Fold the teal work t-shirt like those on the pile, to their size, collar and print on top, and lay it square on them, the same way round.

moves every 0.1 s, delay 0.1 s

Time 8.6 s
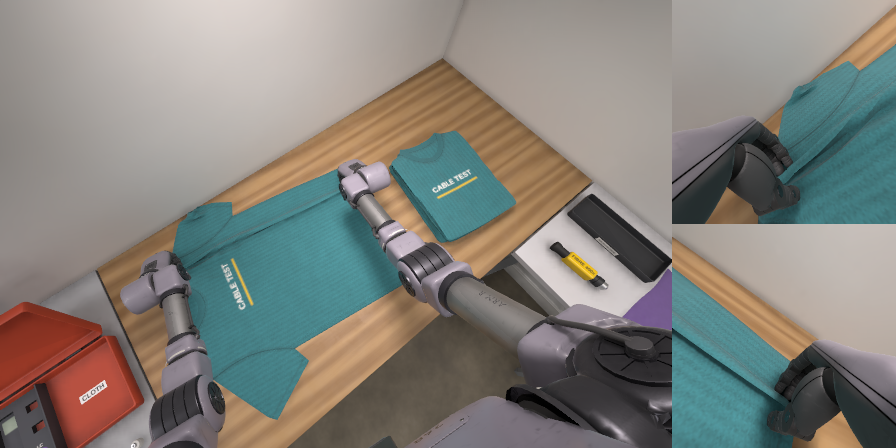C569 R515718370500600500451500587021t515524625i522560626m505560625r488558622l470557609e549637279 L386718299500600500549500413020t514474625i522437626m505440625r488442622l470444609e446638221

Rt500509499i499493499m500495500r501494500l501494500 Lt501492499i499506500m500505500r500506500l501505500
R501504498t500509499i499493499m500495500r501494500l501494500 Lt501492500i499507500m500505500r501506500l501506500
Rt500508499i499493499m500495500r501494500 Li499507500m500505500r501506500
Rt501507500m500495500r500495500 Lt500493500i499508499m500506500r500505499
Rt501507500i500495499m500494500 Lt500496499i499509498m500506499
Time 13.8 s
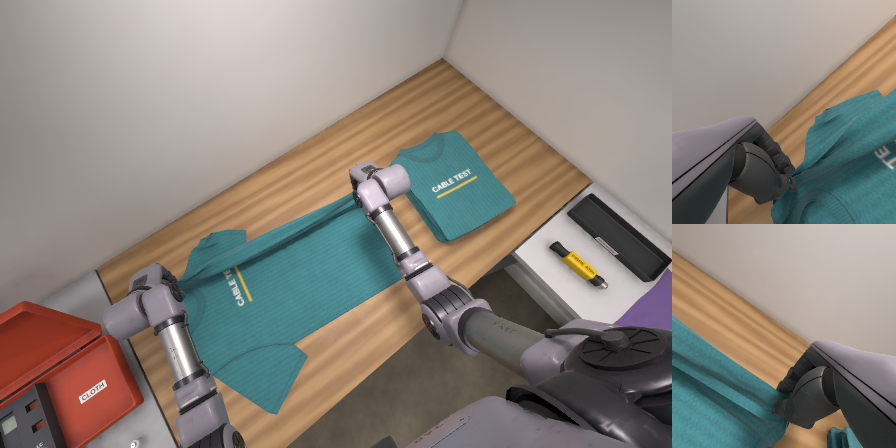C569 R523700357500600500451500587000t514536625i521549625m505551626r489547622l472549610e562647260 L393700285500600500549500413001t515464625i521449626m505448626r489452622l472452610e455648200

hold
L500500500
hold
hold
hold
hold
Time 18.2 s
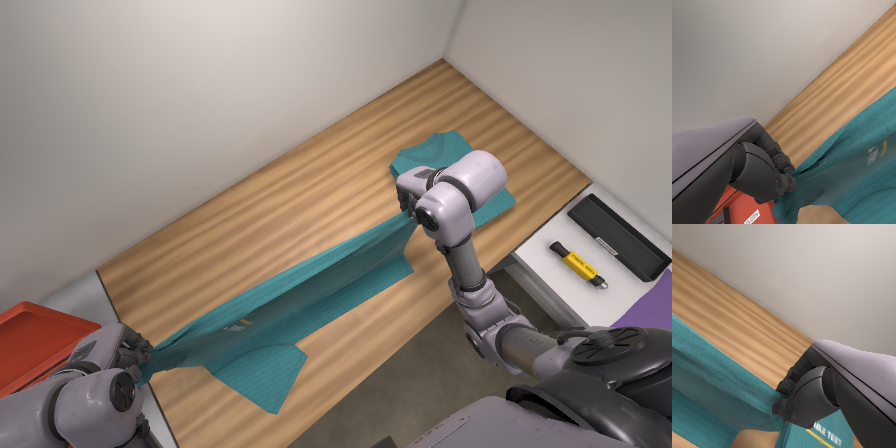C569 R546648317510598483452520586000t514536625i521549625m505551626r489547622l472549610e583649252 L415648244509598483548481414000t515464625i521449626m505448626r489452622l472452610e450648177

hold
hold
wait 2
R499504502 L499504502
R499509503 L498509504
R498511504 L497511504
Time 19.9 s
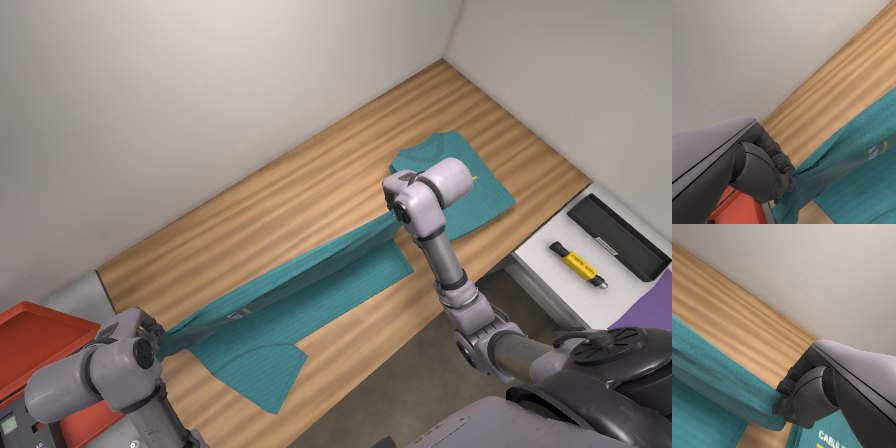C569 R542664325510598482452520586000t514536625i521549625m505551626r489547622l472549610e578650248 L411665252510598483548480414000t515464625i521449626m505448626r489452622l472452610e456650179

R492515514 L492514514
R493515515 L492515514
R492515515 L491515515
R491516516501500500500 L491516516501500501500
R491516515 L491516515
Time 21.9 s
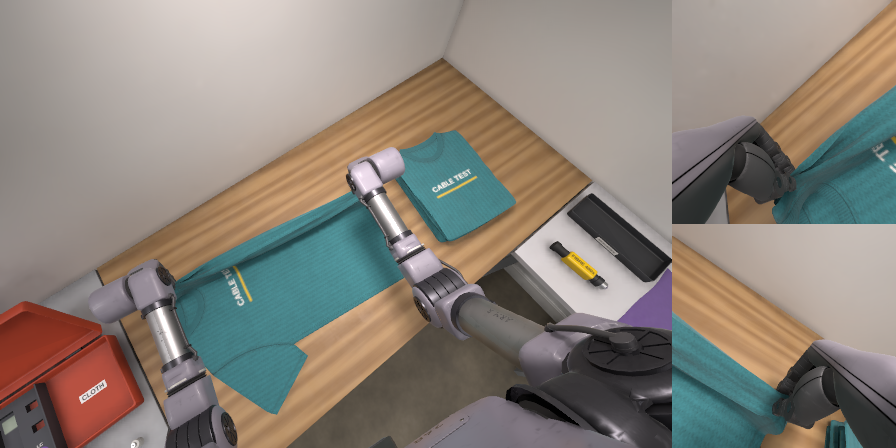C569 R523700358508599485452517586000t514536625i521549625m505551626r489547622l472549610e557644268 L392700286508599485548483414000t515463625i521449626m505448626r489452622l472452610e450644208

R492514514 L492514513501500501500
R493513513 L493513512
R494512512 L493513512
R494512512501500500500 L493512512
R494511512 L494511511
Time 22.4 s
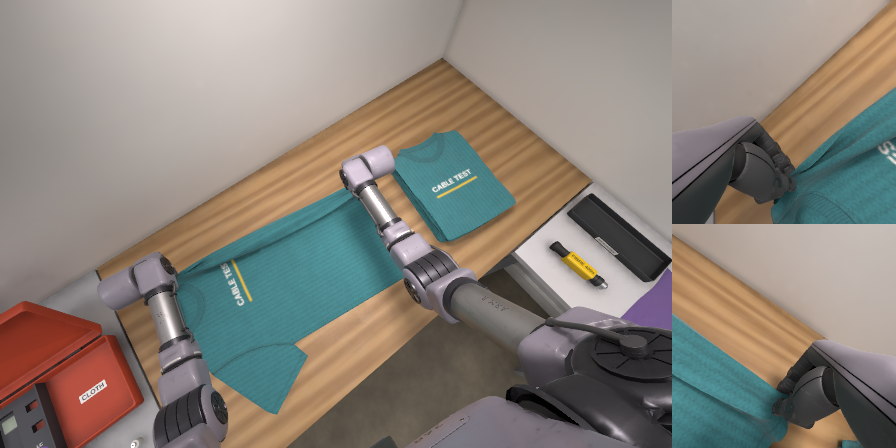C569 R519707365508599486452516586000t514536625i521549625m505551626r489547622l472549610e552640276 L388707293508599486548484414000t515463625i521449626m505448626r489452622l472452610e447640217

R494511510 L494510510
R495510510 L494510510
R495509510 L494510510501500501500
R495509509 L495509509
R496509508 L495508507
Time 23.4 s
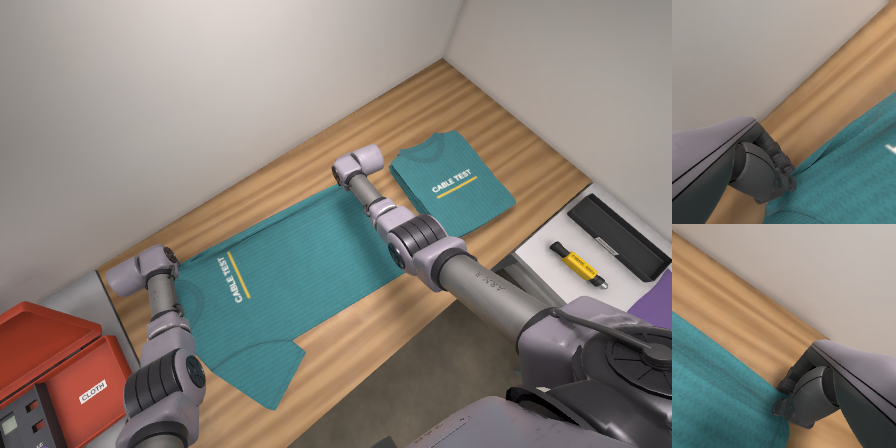C569 R515715373508599487452515586000t514536625i521549625m505551626r489547622l472549610e544628290 L384715301507599487548485414000t515463625i521449626m505448626r489452622l472452610e439628232

R500500501
L500500500
hold
hold
R500500501501500501500t507540479i498478489m500487493 L499500501501500500500t506460479i498523489m500512494l500499500
R500500502t504526488i499490496m500497497r499509501l499507501 L499500502502500501500t504473488i499511495m500502497r499492501l498491501
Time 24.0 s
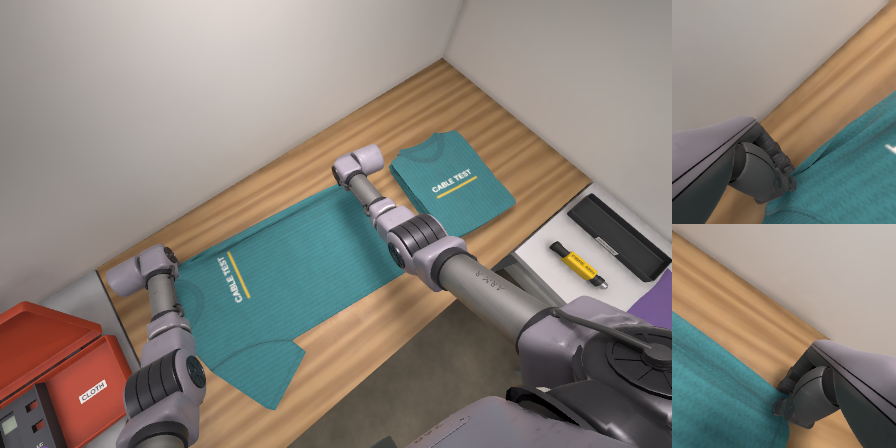C569 R515715373507599487452515586000t514536625i521549625m505551626r489547622l472549610e543627290 L384715301507599487548485414000t515463625i521449626m505448626r489452622l472452609e440629232

R499500502502500501500t502498498i501513501m500512500r498524502l495523502 L499500502502500501500t501502498i501488500m500488499r498479502l496481502
R499500503502500501500t501477500i503531501m500532501r497530500l493531500 L499501502502500501500t500524500i503470501m500470501r497471501l494472501
R499501502502500501500t502470500i503530499m500528499r497528499l495523499 L498500502502500501500t500531500i503473499m500474499
R499500503502500501500i502520498m500517498r499515498 L499500502502500501500t500525500i502480498m500482499r499489498
R499501501502500501500t500490500i501509499m500506499l499506499 L499500502502500501500t500509499i501493498m500494499r499492498l498493499
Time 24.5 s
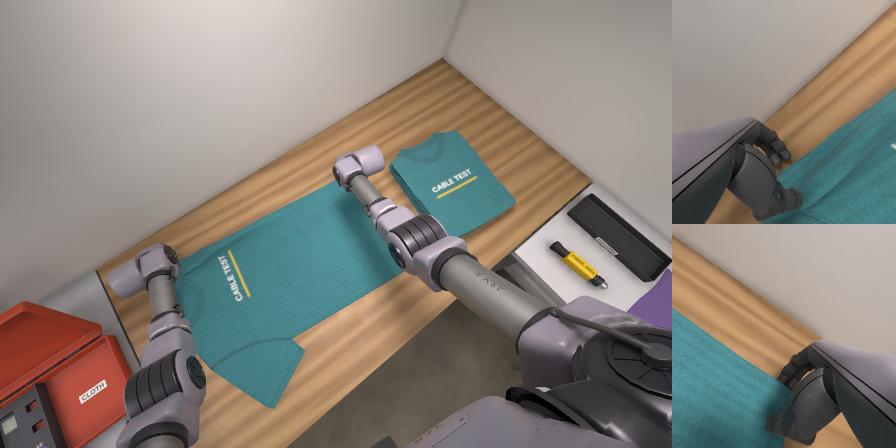C569 R514715375505599491452511587049t515515624i523578626m505580626r486580623l465579610e544628290 L383715302505599491548489413050t515485625i523421626m505420625r487424623l466423611e440629231

R498500502502500501500t500498500i500503500m500502500 L499501502502500501500t500501500l499494499
R498500502502500501500 L499501502502500501500
R498500503502500501500t500501500 L499500502502500501500
R499501502502500501500 L499500502502500501500
R499500502502500502500 L499500502502500501500
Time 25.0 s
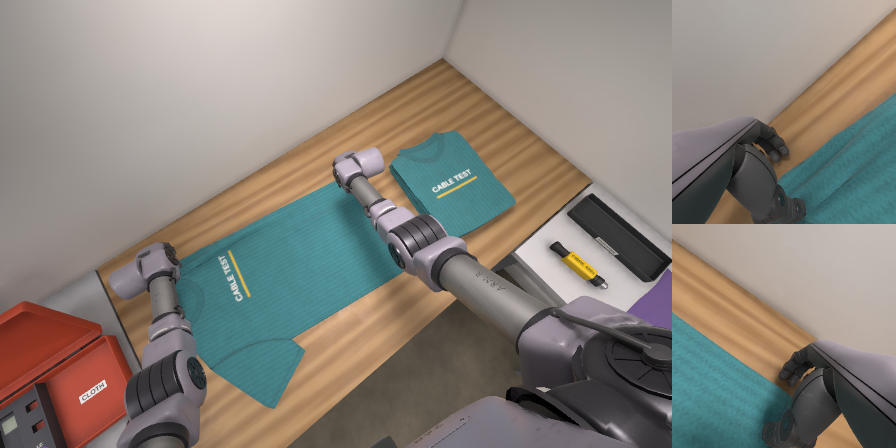C569 R513716376504600494451507587058t515510624i524583625m505583626r486583622l464583610e544628290 L383715303504600494549493413058t515490624i524417625m505417625r486417621l464417610e440629231

R499500501502500501500 L498500503502500502500
R499500502502500501500 L498501502502500502500
R498500502502500501500 L499501502502500501500
R499500503502500501500 L499500502502500501500
R499501502502500501500 L499500502502500501500
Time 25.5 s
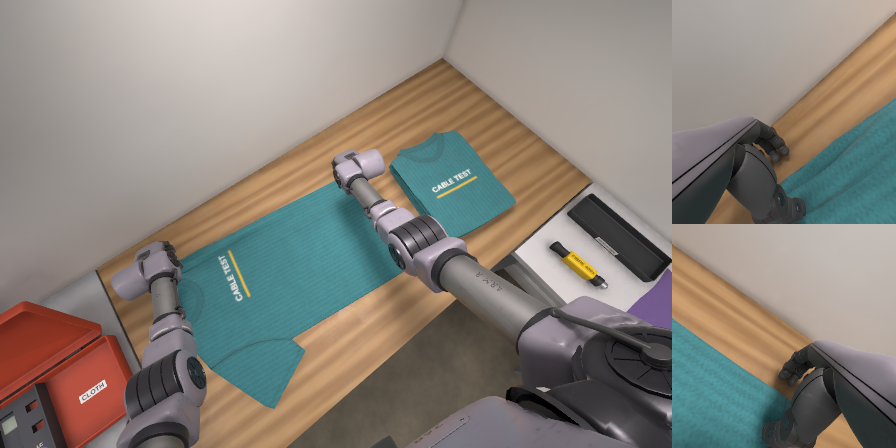C569 R513716377501600498451502587058t515510624i524583625m505583626r486583622l464583610e544628290 L382716305501600498549498413058t515489624i524417625m505417625r486417621l464417610e440629231

R499500502502500501500 L499500502502500501500
R499497501 L499496502
R500492500 L500492500
R501487498 L501487498
R503483496 L502484496
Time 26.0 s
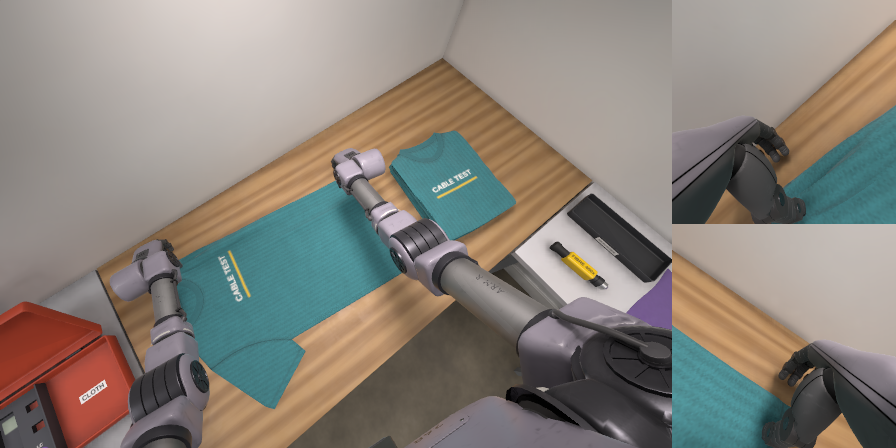C569 R512713378500600500451500587058t515510624i524583625m505583626r486583622l464583610e545629288 L381713305500600500549500413058t515489624i524417625m505417625r486417621l464417610e440630230

R504481494 L504481493
R505480491 L506480490
R508482486 L508483486
R510486482 L509486483
R512491479 L512490479
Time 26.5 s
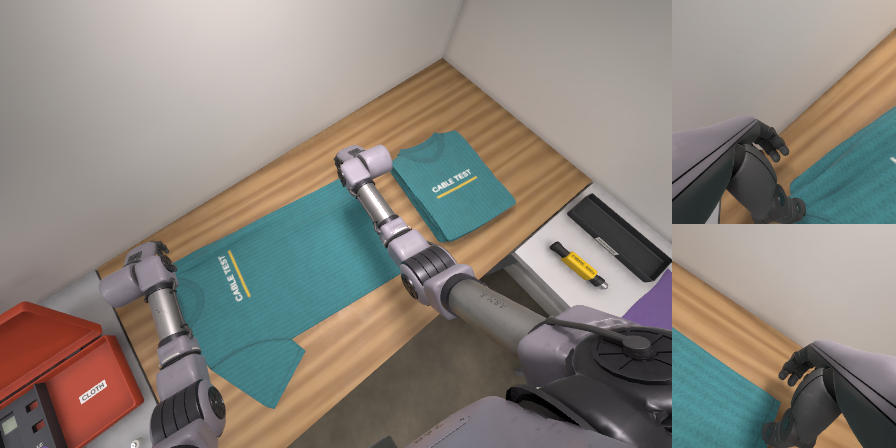C569 R515703373500600500451500587058t515510624i524583625m505583626r486583622l464583610e551638278 L384704300500600500549500413058t515489624i524417625m505417625r486417621l464417610e446639219

R513494477 L514494477
R513498476 L514498477
R511500480 L511500480
R506500489 L506500489
L502500497
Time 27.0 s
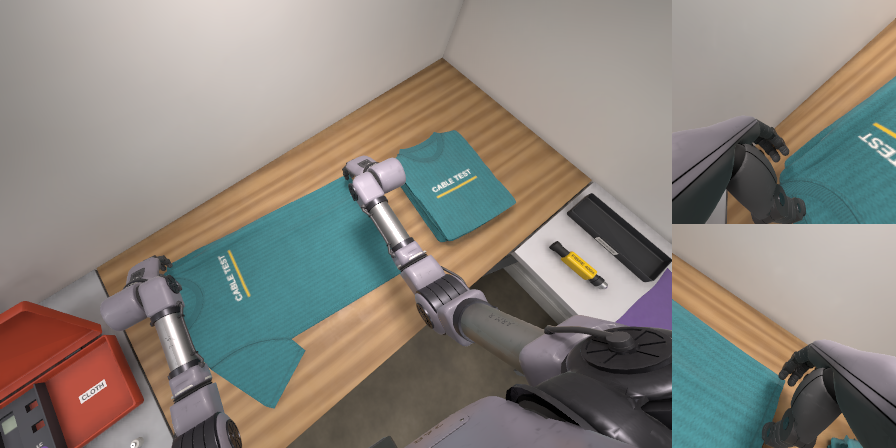C569 R521701361500600500451500587058t515510624i524583625m505583626r486583622l464583610e559646265 L391701289500600500549500413058t515489624i524417625m505417625r486417621l464417610e452646206

hold
hold
R504501492t500499500i500502500m500502500r500502500l500502500 L504501493t500501500i500499500m500499500r500498500l500499500
R508501486t500498500r500503500l499503500 L508502486t500502500i500498500m500498500r500497500l499497500
R511503480i500502500 L511503480t500502500
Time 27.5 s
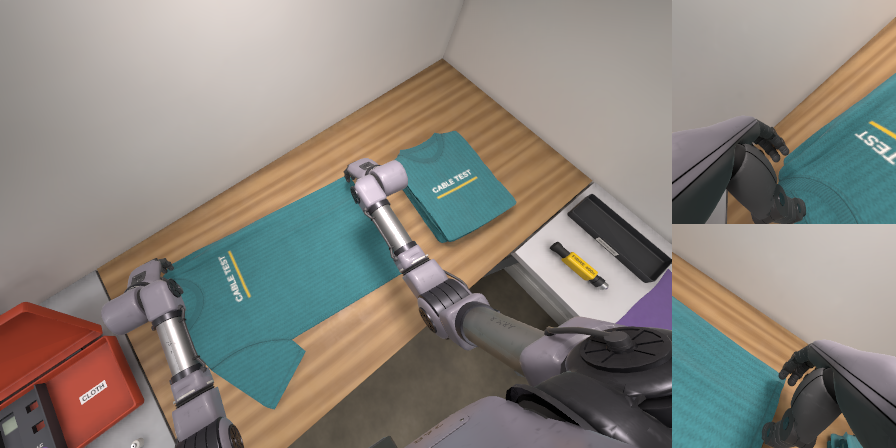C569 R523701359500600500451500587059t515510624i524584625m505584626r486584622l464585610e560646263 L392701287500600500549500413058t515490624i524417625m505416625r486416621l464416610e453647203

R511503478 L512502479
R512502476 L513502476m500499500
R514503473 L515503473
R516503470 L517503471
R517503469 L518503470
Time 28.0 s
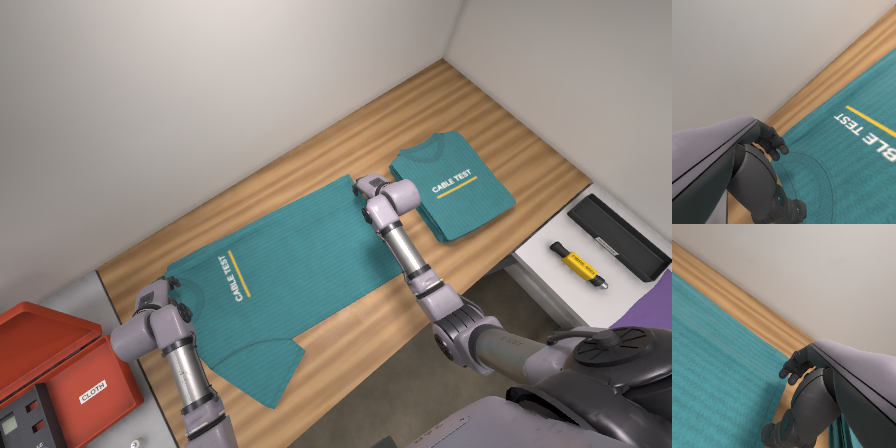C569 R529703346500600500451500587061t515509624i524585625m505585626r486586622l464586610e567650251 L399702274500600500549500413062t515491624i524415625m505415625r486414621l464414610e459650191

R517503470 L517503470
R517503469 L517503469
R516503469 L518504470
R516505469 L518505470
R515510472 L516510473
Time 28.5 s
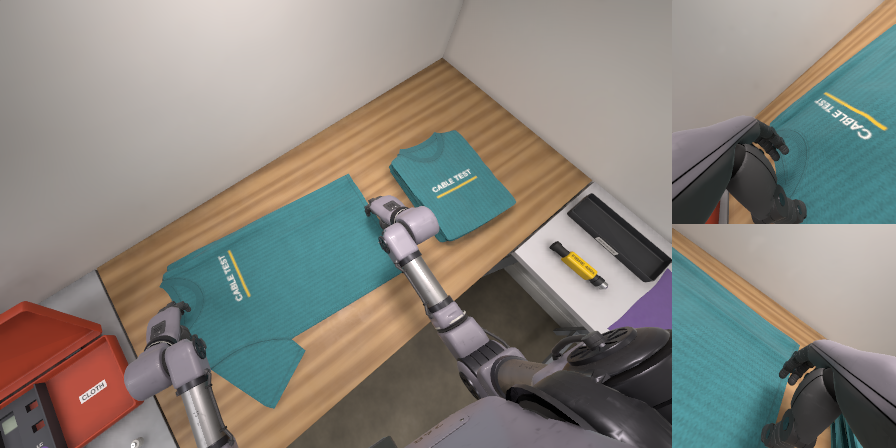C569 R538704329500600500451500587062t515509624i524585625m505585626r486586622l464586610e577651235 L409704257500600500549500413062t515491624i524415625m505414625r486414621l464414610e468650173

R513515476 L513515477
R509518482 L510518483
R507519487 L508519487
R504519492 L505518492
R502517497 L503517496
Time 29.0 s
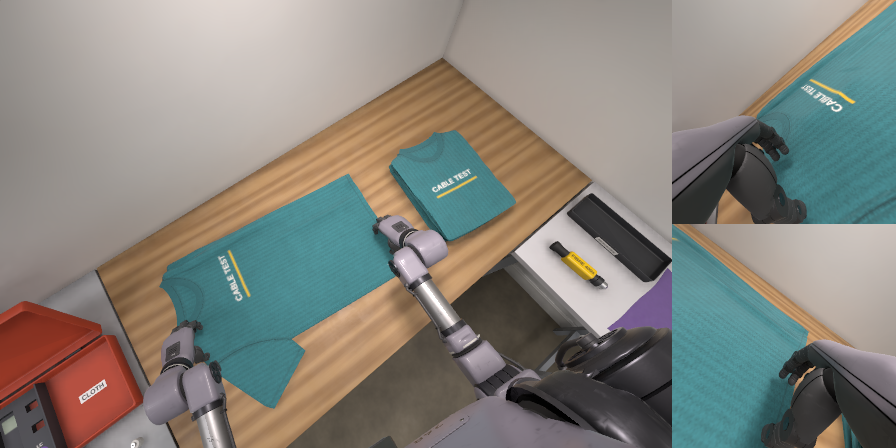C569 R544713319500600500451500587062t515509624i524585625m505585626r486586622l464586610e583649224 L415713247500600500549500413062t515491624i524415625m505414625r486414621l464414610e474649163

R501510499 L501511498
R500503500
hold
hold
R500500500
R500501500 L500501500
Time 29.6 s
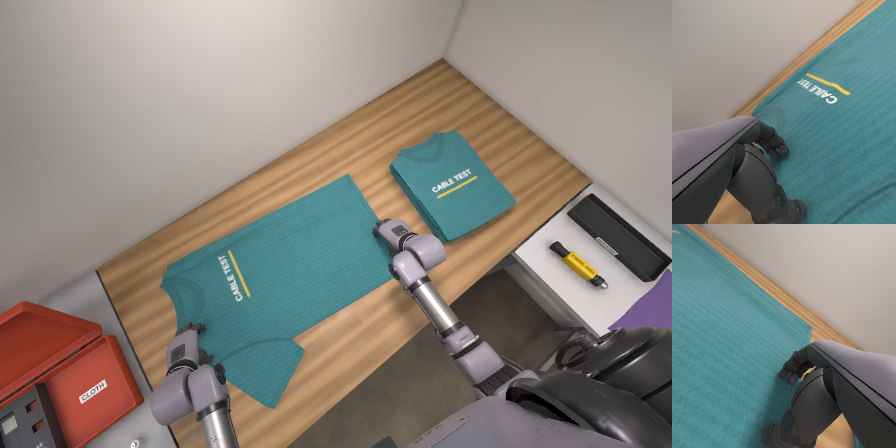C569 R544716318500600500451500587062t515509624i524585625m505585626r486586622l464586610e583649224 L415716246500600500549500413062t515491624i524415625m505414625r486414621l464414610e474649163

R500503500 L500503500
R500503500 L500503501
R500503500 L500503501
R500503500 L500503500
R500503500 L500503500
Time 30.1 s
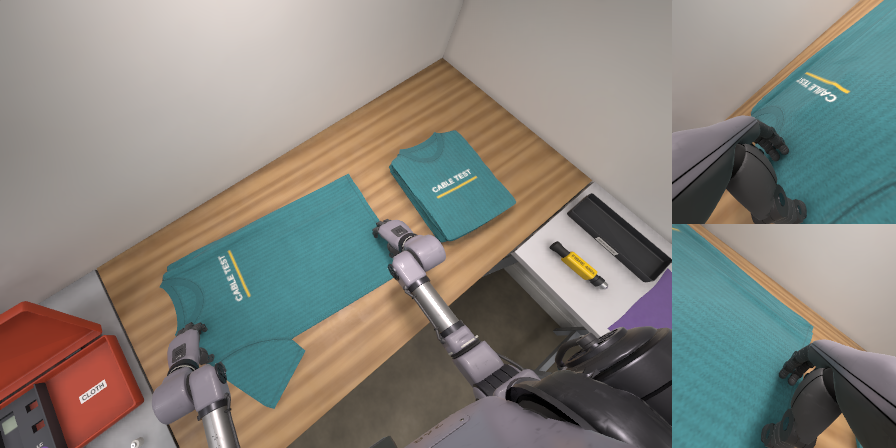C569 R544718318500600500451500587062t515509624i524585625m505585625r486586622l464586610e583649224 L415718246500600500549500413062t515491624i524415625m505415625r486414621l464414610e474649163

R500503500m500501500 L500504499
L500503499i500499501
R500503499m500502500
Rt499500500i500501500
Li500498500
hold
Rm500502501 Lm500498501
Rt500501500 Li500498500
Ri500502500
Li500498500
hold
Rt500503500i500499500m500499500r500498500l500499500 Lt500498500i500501500m500501501r500502500
R500503500t500506500i500495500m500495500r500495500l501496500 L500503500t500495500i500504500m500505500r500505500l501503500
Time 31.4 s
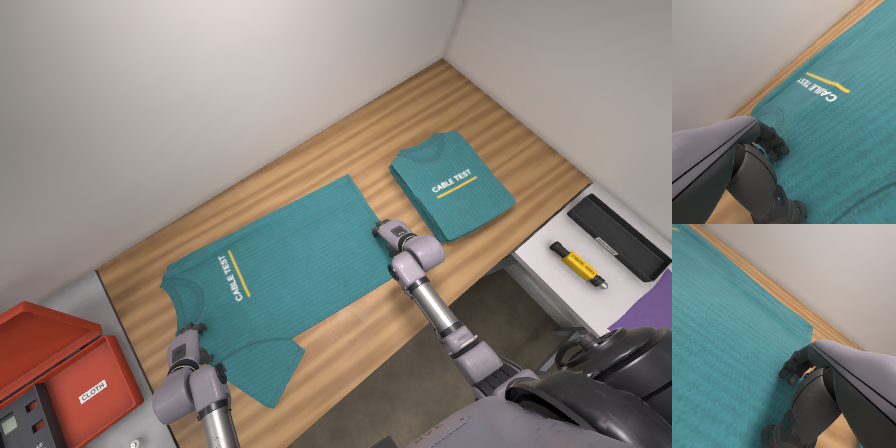C569 R544718318500600501451500587063t515508624i524586625m505585625r486586622l464586610e582649224 L415718247499600501549501413062t515492624i524415626m505415625r486414621l464414610e474649163

R499502501 L499503501i500505500
R499502501t500505500i500495500m500495500r500495500l501496500 L499503501t500495500i500505500m500505500r500505500
R499503501t500505500i500495500m500495500r500495500l501496500 L500503501t500495500i500505500m500505500r500505500l500502499
R500503501i500495500m500495500r500495500 L500503501i500505500m500505500r500505500l501503499
R500503501t500504500i500495500m500495500r500495500l501497500 L499504501t500496500i500505500m500505500r500505500l501503500
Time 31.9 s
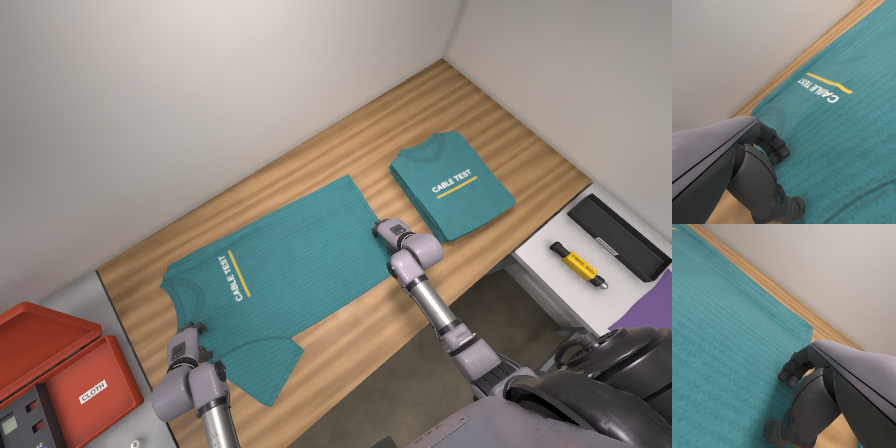C569 R543718320500600500451500587051t515513624i523579625m505578625r486578622l465580610e582649225 L414718248500600501549501413051t515487624i523421625m505421625r486422621l465418610e474649164

R500503501t500504500i500495500m500496500r500495500l501497500 L499504501t500496500i500505500m500505500r500505500l501505500
R499503501t500504500i500495500m500496500r500495500l501497500 L499503501t500495500i500505500m500505500r500504500l501505500
R499503501t500505500i500495500m500496500r500495500l501497500 L500503501i500505500m500504500r500504500l501504500
R499503501t500505500i500495500m500496500r500495500l501497500 L500504501t500495500i500505500m500504500r500504500l501505500
R500503501t500505500i500495500m500496500r500495500l501496500 L499504501t500495500i500505500m500504500r500504500l501505500
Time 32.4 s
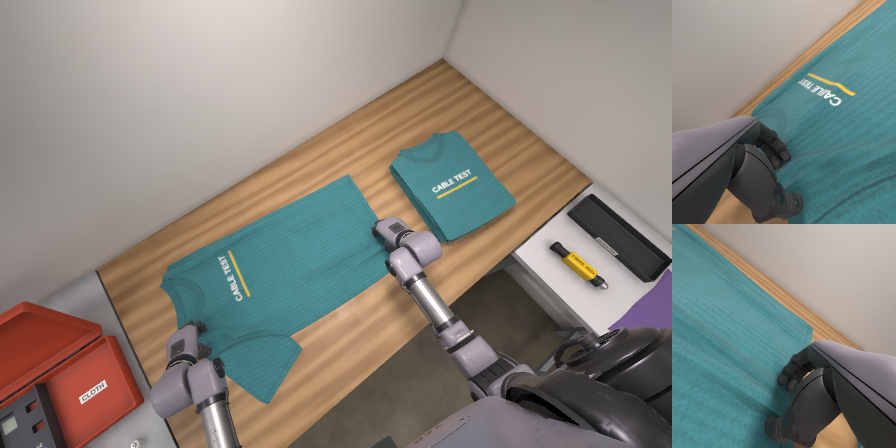C569 R542718321500600500451500587040t515517624i523572625m505572625r487570622l466575610e581650226 L413718249500600501549501413040t515483624i523428625m505428625r487429621l466425609e473649166

R500503501t500505500i500495500m500496500r500495500 L499503500t500495500i500505500m500504500r500504500l501505500
R500503501t500505500i500495500m500496500r500495500l501496500 L500503500t500495500i500505500m500504500r500504500l501505500
R499503501t500505500i500495500m500496500r500495500l501496500 L500503501t500495500i500505500m500504500r500504500l501505500
R499504501t500505500i500495500m500496501r500495500l501496500 L499503502t500495500i500505500m500504500r500504500l501505500
R499503501t500505500i500495500m500496501r500495500l501495500 L499503501t500494500i500505500m500504501r500504500l501505500
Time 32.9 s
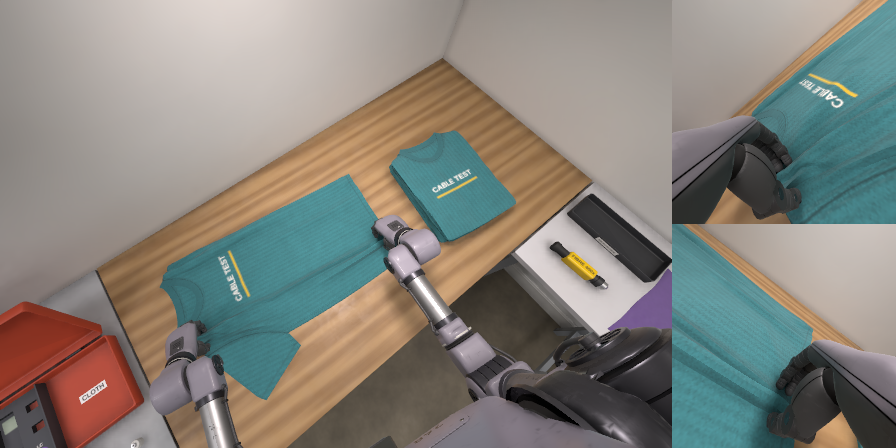C569 R542718323500600500451500587028t515522624i522565625m505565625r488563622l467569610e580650228 L413718251500600500549501413028t515478625i522435625m505435625r488435621l468433609e472650167

R500503501t500506500i500495500m500496500r500495500l501494500 L499504501t500494500i500505500m500504501r500504500l501505500
R500504501t500506500i500495500m500495500r500495500l501494500 L499503501t500494500i500505500m500504500r500504500l501505500
R499503501t500506500i500495500m500495500r500495500l501494500 L500503501t500494500i500505500m500505500r500504500l501505500
R499503501t500507500i500495500m500495500r500494500l501494500 L500504501t500494500i500505500m500505500r500504500l501505500
R499503501t500507500i499495500m500495500r501494500l501493500 L499503501t500493500i499505500m500505500r500504500l501505500
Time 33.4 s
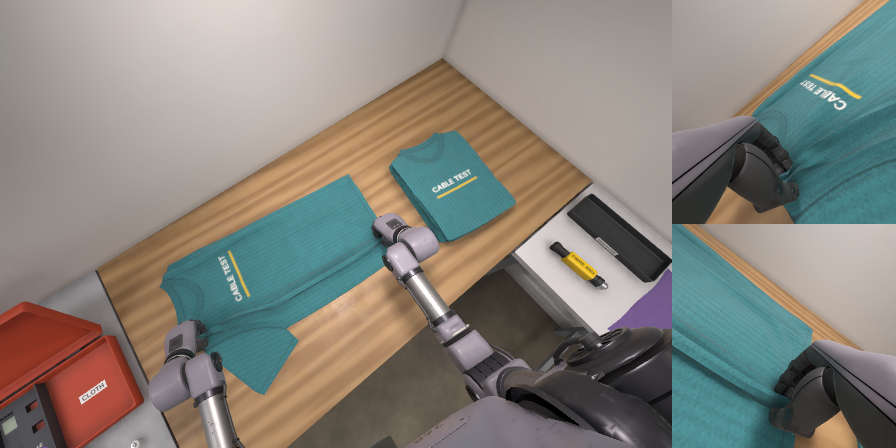C569 R541718324500600500451500587015t515528625i521558625m505558625r489555622l469560610e579650229 L412718252500600500549500413014t515471625i521442625m505442625r488441621l469441609e472650169

R500503501t500507500i499495500m500495500r501494500l501493500 L499503501t500493500i499505500m500505500r500504500l501505500
Rt500507500i499495500m500495500r500495500l501493499 Lt500492499i499506500m500505500r500504500l501506500
R501504499t500507499i499494499m500495500l501493499 Lt500491499i499506499m500505500r500505500l501506500
Ri499494498m500494499 Lt500496499i499506499m500506500r500505500l501505500
Rt500505499i500496499m500496500 Lm500506499r500505500
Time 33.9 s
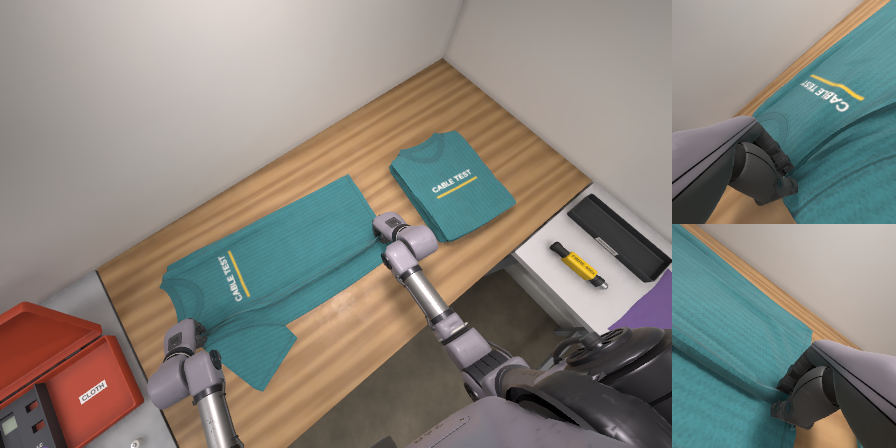C569 R540718325500600500451500587003t515534625i521552626m505552626r489547622l471550609e579650230 L411718253500600500549500413004t515467626i521448626m505448626r489448622l471449610e471650170

R501503498t502520494i499491497m500496498 Lt502480493i499510496m500505497r500505500
Rt504534486i499483493m500493495 Lt504464486i499516493m500508495
Rt506544477i498477489m500489493 Lt506454477i498522489m500511493
hold
Lt506455477
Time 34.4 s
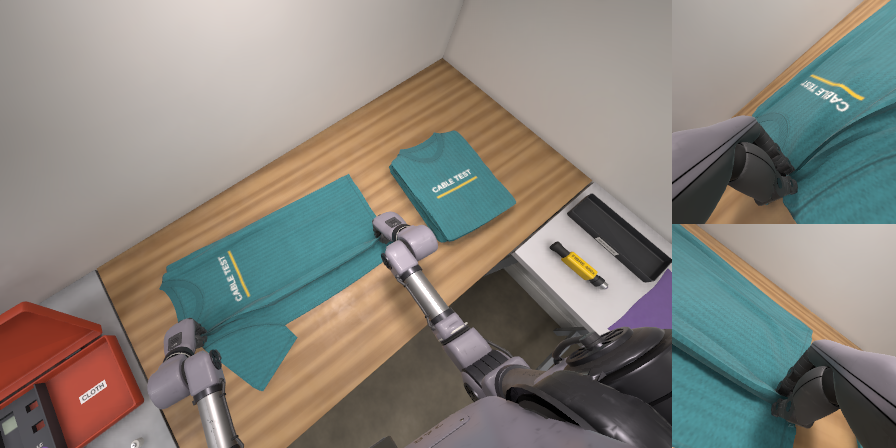C569 R540718325500600500451500587000t514535625i521549625m505552626r489547622l472548609e579650230 L411718253500600500549500413002t515466626i521450625m505449626r489452622l472451610e471650170

hold
hold
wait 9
R500498500 L500499500
R499493503 L498494502
R497490506 L496490506
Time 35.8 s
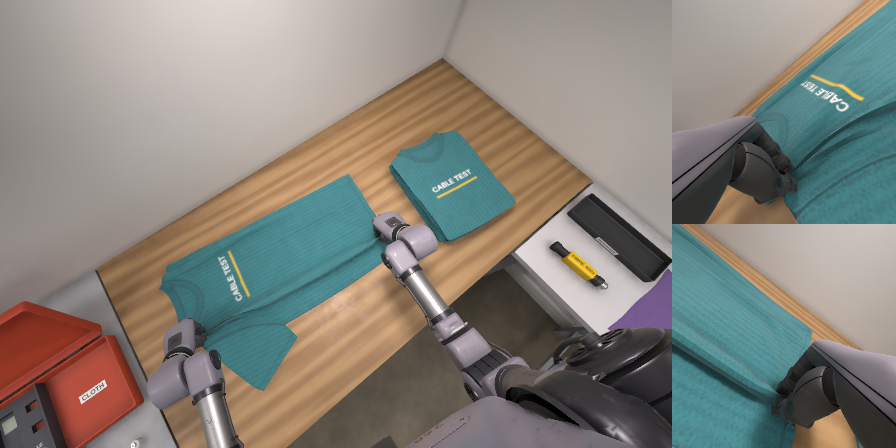C569 R540717325500600500451500587000t514536625i521550625m505552626r489547622l472548609e579650230 L411717253500600500549500413001t515465625i521449626m505449626r489452622l472451610e471650170

R496488509 L495487509t506456477i498524488m500513493
R495487510 L494487510
R494486511 L493486511
R493486513 L492485512
R493485514 L493486513
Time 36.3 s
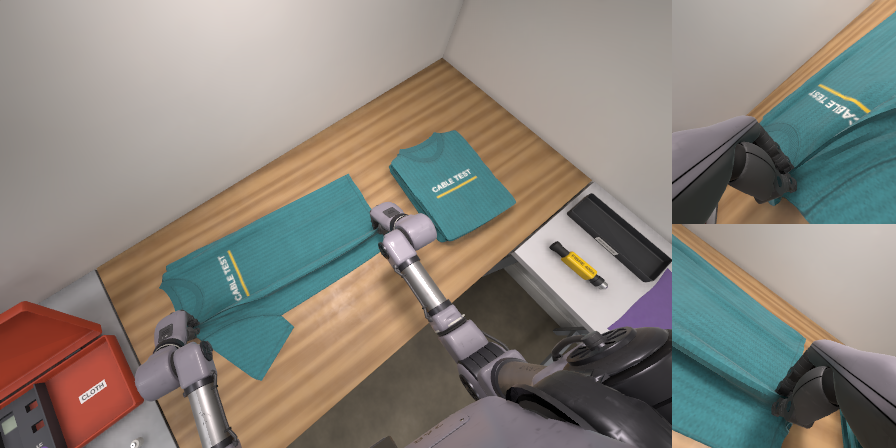C569 R538710330500600500451500587000t514536625i521550625m505552626r489547622l472548609e577650233 L408710258500600500549500413001t515465625i521449626m505448626r489453622l472451610e469650173

R493484514 L492484514
R492483515 L492483515
R492483515 L491482515
R491481516 L491482516
R491481517 L490481516
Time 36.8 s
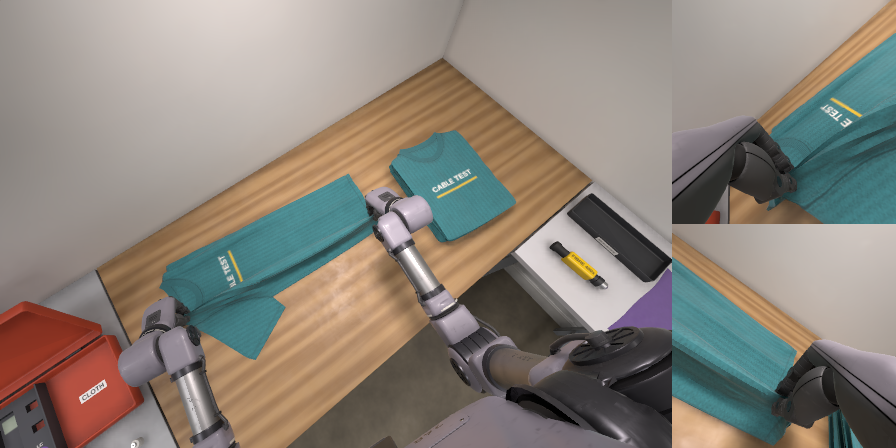C569 R534701338500600500451500587000t514536625i521550625m505552626r489547622l472548609e574651240 L404701266500600500549500413001t515465625i521449626m505448626r489453622l472451610e465651179

R491480518 L489480517
R491481517 L490480517
R491480517 L491481517
R490480518 L490480517
R490479519 L489479518
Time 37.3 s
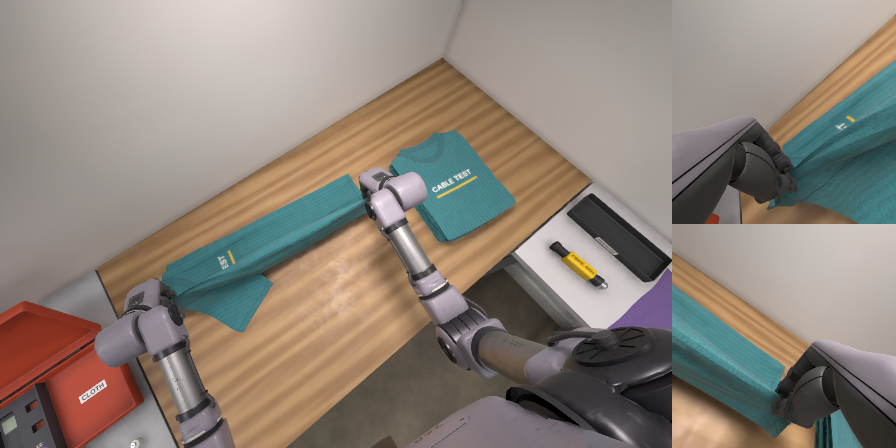C569 R529690347500600500451500587000t514536625i521550625m505552626r489547622l472548609e569650250 L399691275500600500549500413001t515465625i521449626m505448626r489453622l472451610e460650189

R490480518 L489479518
R491479518 L490479518
R491479518 L490479518
R491480517 L490480517
R491480517 L490480516
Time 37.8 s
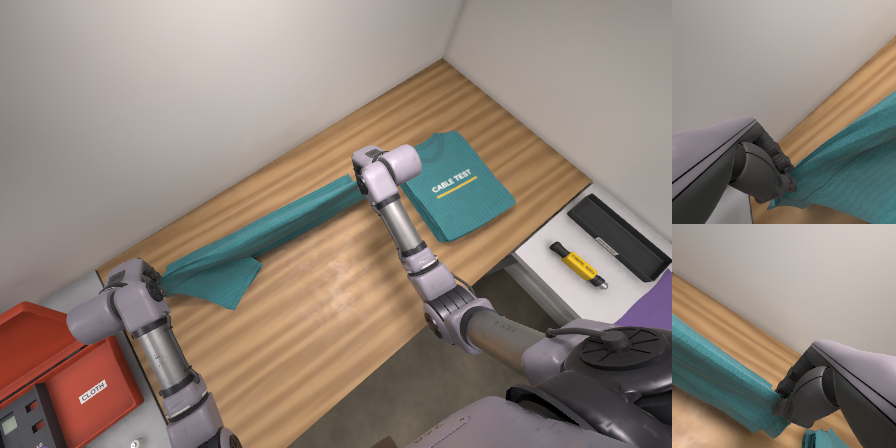C569 R524679357500600500451500587000t514536625i521550625m505552626r489547622l472548609e563647261 L393680284500600500549500413001t515465625i521449626m505448626r489453622l472451610e454648200

R490480518 L489480517
R491481517 L490481517
R491481516 L491482516
R492482515 L491483514
R492483515 L491483514
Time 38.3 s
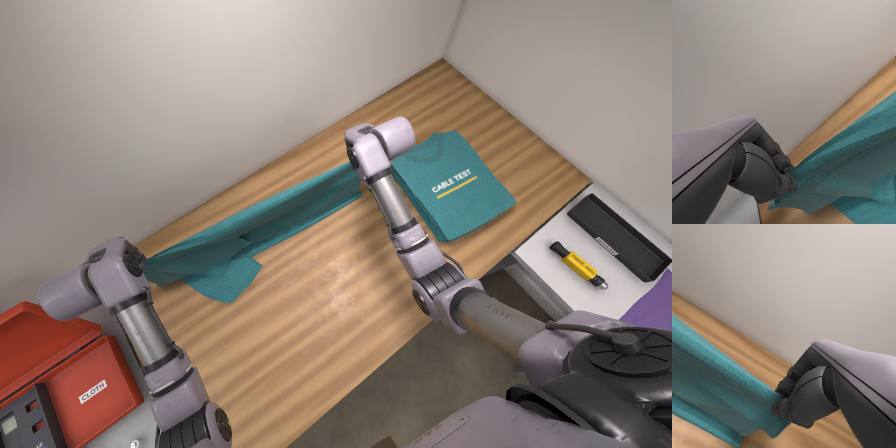C569 R519669366500600500451500587000t514536625i521550625m505552626r489547622l472548609e557643271 L388669293500600500549500413001t515465625i521449626m505448626r489453622l472451610e448643210

R492484514 L492483514
R493484514 L492484514
R494486513 L493485512
R494487512 L493486511
R495487509 L494487509
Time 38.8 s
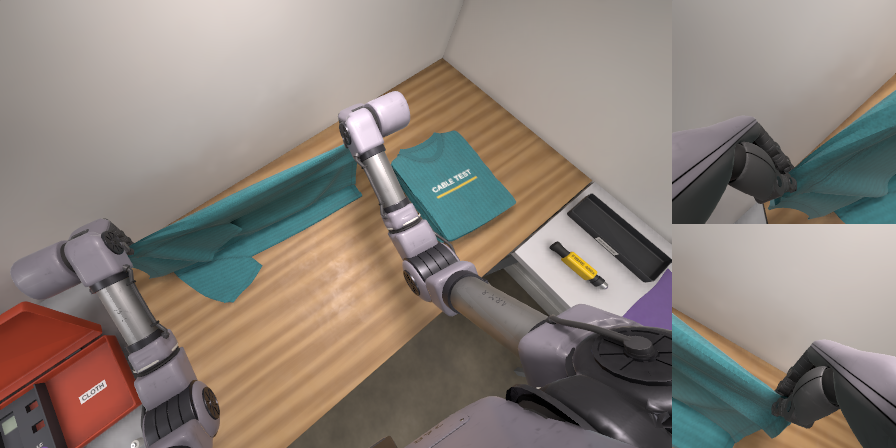C569 R515661373500600500451500587000t514536625i521550625m505552626r489547622l472548609e552638279 L384661300500600500549500413001t515465625i521449626m505448626r489453622l472451610e443638219

R495487508 L495488508
R497488506 L496487506
R498488504 L498489504
R499492502 L499493502
hold
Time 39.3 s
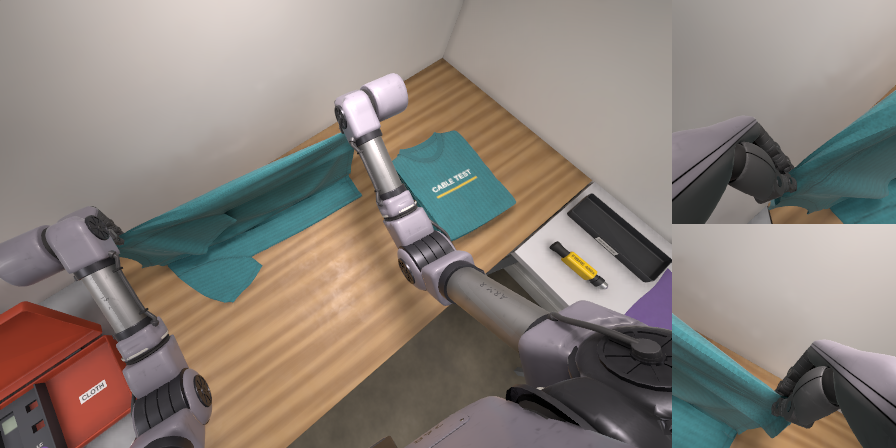C569 R513654377500600500451500587000t514536625i521550625m505552626r489547622l472548609e549634284 L382654304500600500549500413001t515465625i521449626m505448626r489453622l472451610e441634224

hold
hold
hold
hold
hold
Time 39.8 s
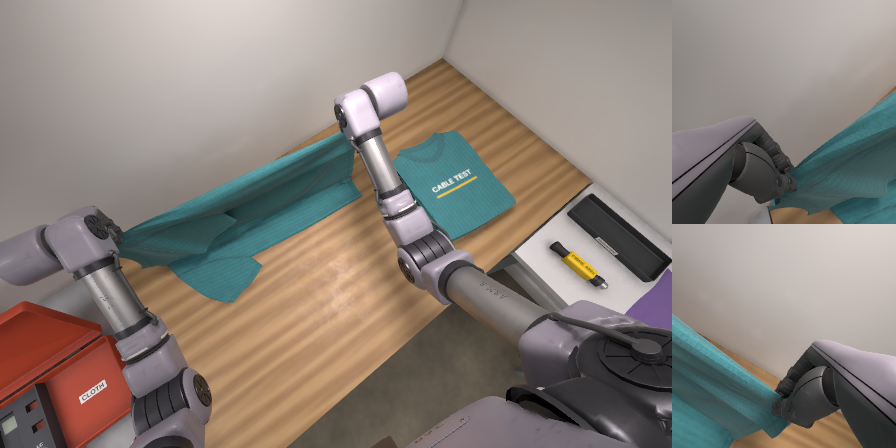C569 R513654377500600500451500587000t514536625i521550625m505552626r489547622l472548609e549634285 L382654304500600500549500413001t515465625i521449626m505448626r489453622l472451610e441634224

hold
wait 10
R500501500
R501504499 L500503498
R502507497 L501507497
R503510496 L502510496
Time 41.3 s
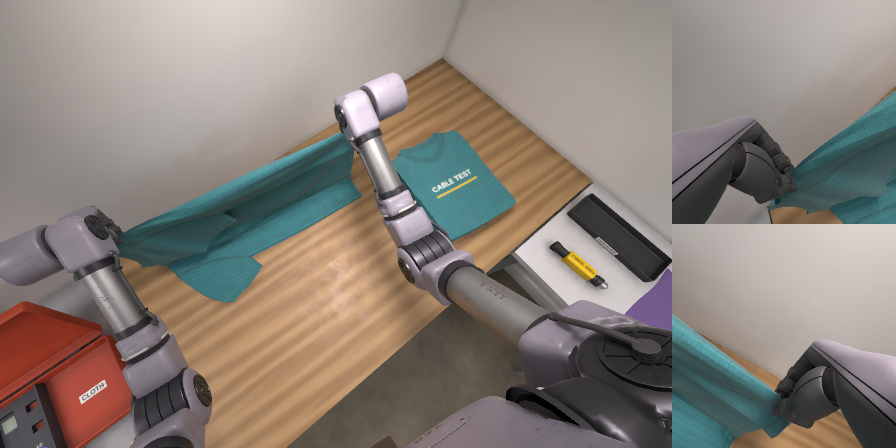C569 R513655377500600500451500587000t514536625i521550625m505552626r489547622l472548609e549634284 L382655304500600500549500413001t515465625i521449626m505448626r489453622l472451610e441634224

R503511496 L503510496
R503512495 L503511495
R503512495 L503513494
R503513494 L503513494
R503513494 L503513494
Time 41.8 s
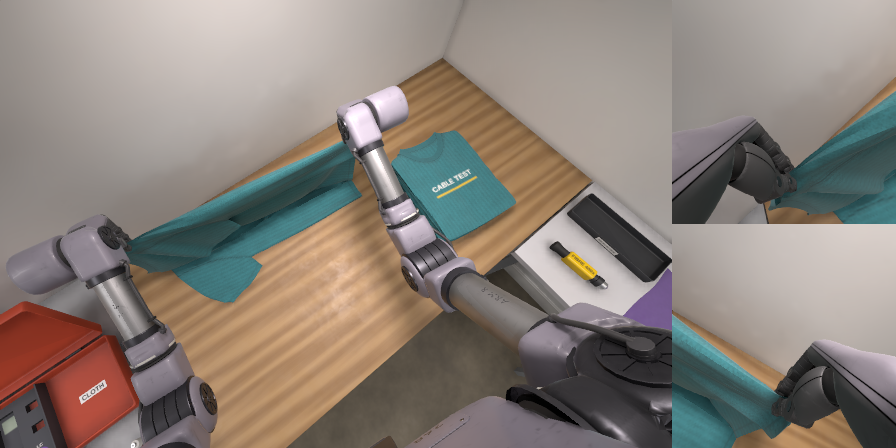C569 R514661374500600500451500587000t514536625i521550625m505552626r489547622l472548609e551637281 L384661301500600500549500413001t515465625i521449626m505448626r489453622l472451610e443637220

R505513492 L504512492
R506512490501500501500 L505511490501500500500
R507511488 L507512487
R508511486501500500500 L507512486501500501500
R508511486501500500500 L507511486
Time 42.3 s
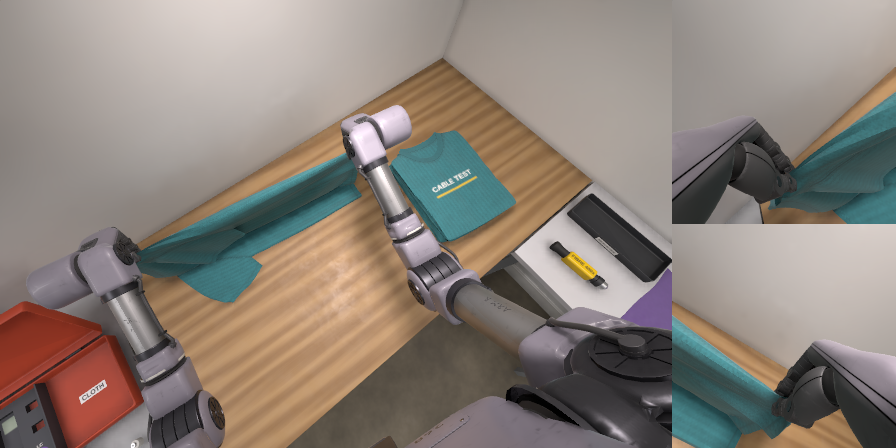C569 R517667369499600501451499587000t514536625i521550625m505552626r489547622l472548609e555641275 L386667296500600501549501413001t515465625i521449626m505448626r489453622l472451610e446641214

R508512486501500501500 L508512486501500501500
R508513486501500501500 L508512486
R509513486 L508513485501500500500
R509514485501500500500 L508514485502500501500
R508514486501500501500 L508515486
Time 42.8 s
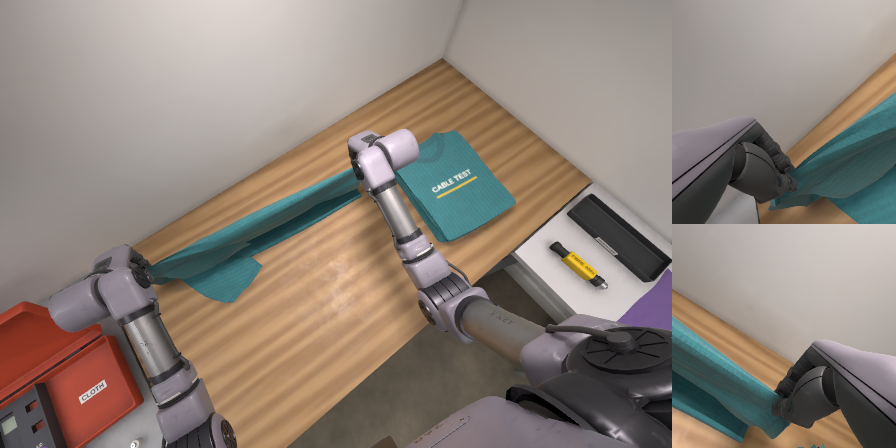C569 R521674361498600503452497587000t514536625i521550625m505552626r489547622l472548609e560646266 L390674289498600503549503413001t515465625i521449626m505448626r489453622l472451610e451646204

R508515486502500501500 L508516486
R508516486 L508516486501500500500
R508517485 L508516485
R508517486501500501500 L508516485501500501500
R509517486 L508516486501500501500
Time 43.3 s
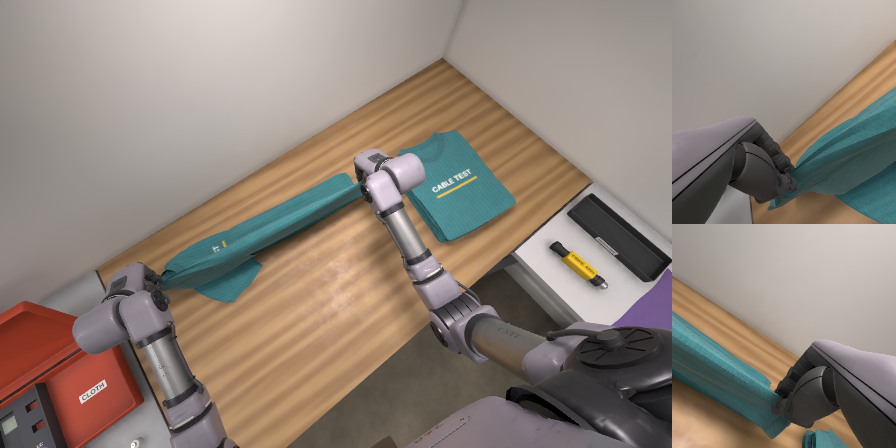C569 R525682354497600505452494587000t514536625i521550625m505552626r489547622l472548609e566649256 L395682281497600505549506413001t515465625i521449626m505448626r489453622l472451610e456649194

R509516486501500501500 L508517486501500501500
R508516486 L508517486502500500500
R507516486501500500500 L508516486
R507516486502500500500 L507515486501500501500
R508515486 L507515487
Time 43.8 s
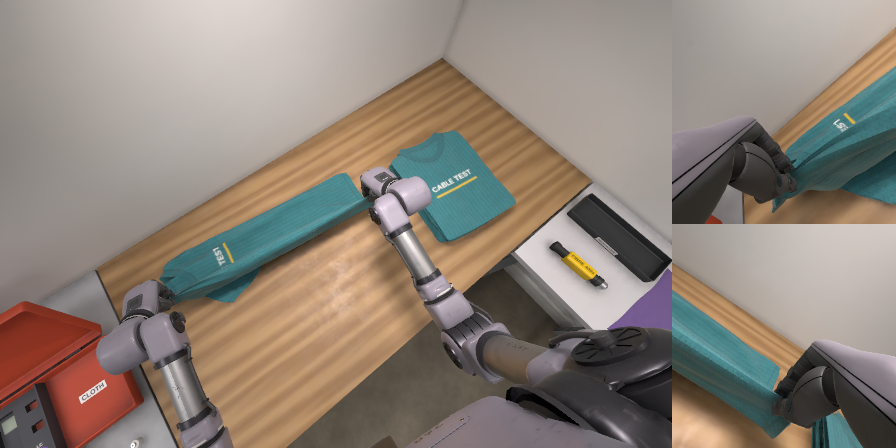C569 R530691346496600507452492587000t514536625i521550625m505552626r489547622l472548609e572650247 L399691273497600507549508413001t515464625i521449626m505448626r489453622l472451610e461650184

R508515486501499501500 L508516486501500501500
R508515487 L508516486
R508515488501500501500 L507515487501500500500
R507515488 L507514488501500500500
R506514488501500500500 L507514487501500501500
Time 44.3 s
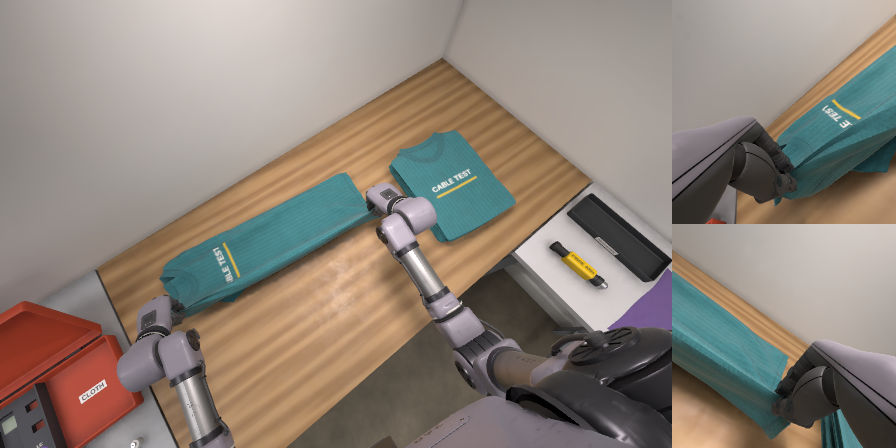C569 R534699339495599509451489587000t514536625i521550625m505552626r489547622l472548609e577651238 L403699266495599509549510413001t515464625i521448626m505448626r489453622l472451610e465651176

R507514488501500500500 L506513488501500501500
R507513489 L506513489
R506513489501500501500 L506512489501500500500
R505511490 L506512490
R506511489501500500500 L505512490501500501500
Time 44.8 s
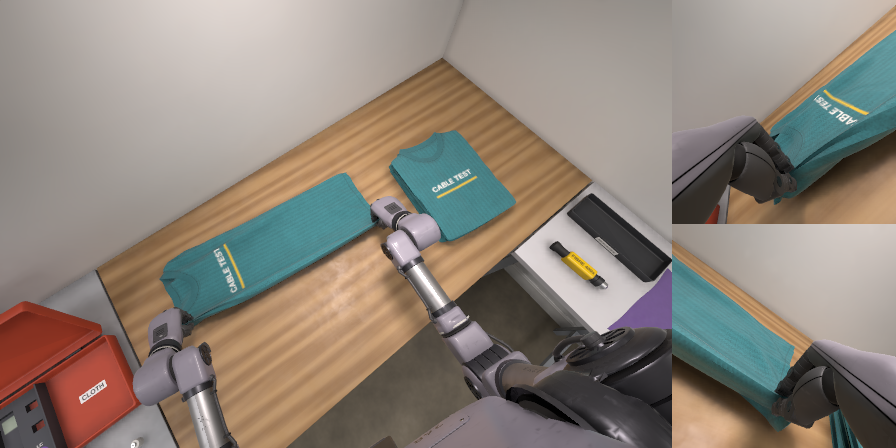C569 R537707333494599511452487587000t514536625i521550625m505552626r489547622l472548609e580650232 L406707260494599511549512414001t515464625i521448626m505448626r489453622l472451610e469650170

R505510491501500500500 L505511491
R505511491 L505510491
R505509492 L504509491501500500500
R505508493501500501500 L504508492
R504508493 L504508493
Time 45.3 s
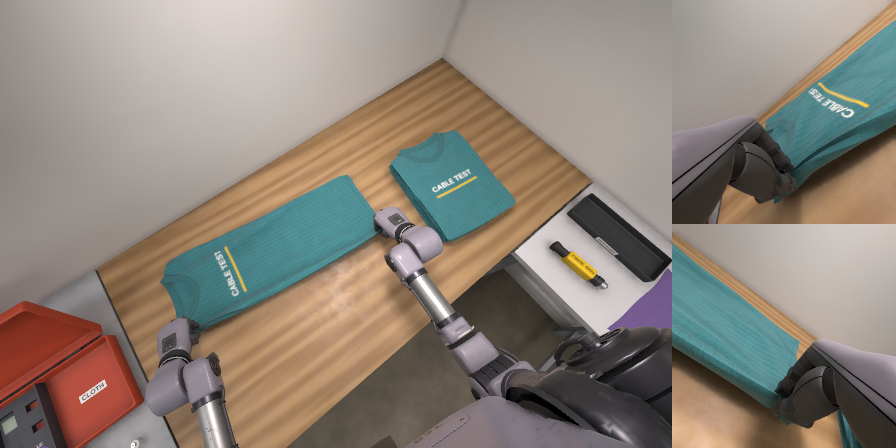C569 R540712328493599512452486586000t514536625i521550625m505552626r489547622l472548609e582650228 L409712255493599512549514414001t515464625i521448626m505448626r489453622l472451610e472649166

R503507494 L504507494
R502504497
L500501499
hold
hold
